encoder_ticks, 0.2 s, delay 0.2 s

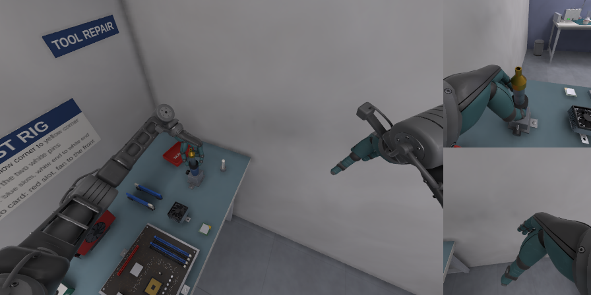R joints 83 22 -62 86 -126 91 -104, 639 -37 1162, -1 29 -96, 96 -26 -9, 96, tips 15 -12 123, 21 106 124, 4 106 125, -13 107 122. L joints 34 44 -10 63 89 -99 -43, 521 410 922, -39 -32 -86, -65 76 1, 21, tips 14 -21 124, 16 -71 125, 6 -43 70, -10 -40 62. Torso joints 363. Base. Camera 224 47 1526, 54 40 -75, 60 -80 0
2995,2301,1337,3027,616,3086,861,96,15,-12,123,21,106,124,4,106,125,-13,107,122,2437,2551,1929,2770,3061,921,1556,21,14,-21,124,16,-71,125,6,-43,70,-10,-40,62,363,0,0,2048

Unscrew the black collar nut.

2994,2302,1337,3028,615,3086,861,96,15,-12,123,21,106,124,4,106,125,-13,107,122,2070,2544,2194,3156,2880,1243,2086,6,16,-33,122,17,-58,122,6,-43,66,-10,-41,58,364,0,0,2048
